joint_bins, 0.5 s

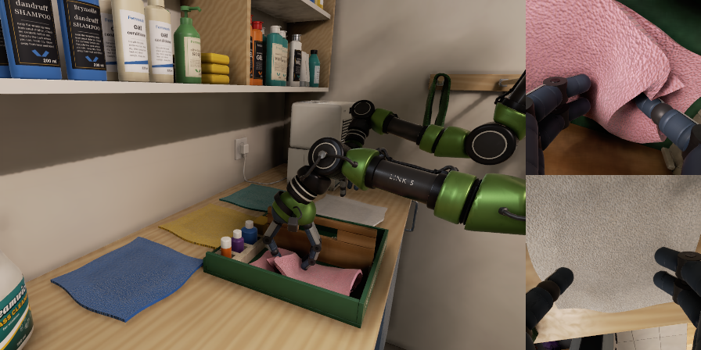R joints 15 14 89 42 -104 94, 548 -269 82, 0 1 -100, -14 -99 -1, 71, tips 0 -45 145, 12 44 147, -12 43 146. L joints -14 10 87 -20 -63 -147, 577 131 31, -2 -1 -100, 97 26 -2, 39, tips 0 29 145, 12 -28 146, -12 -28 146. Torso joints 757. Base. Camera 371 696 386, 43 -86 -27, -89 -45 2

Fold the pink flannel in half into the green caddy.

128 128 128 128 128 128 145 128 128 128 128 128 128 128 128 128 128 128 129 128 127 127 82 128 128 128 128 128 129 128 128 128 128 128 128 128
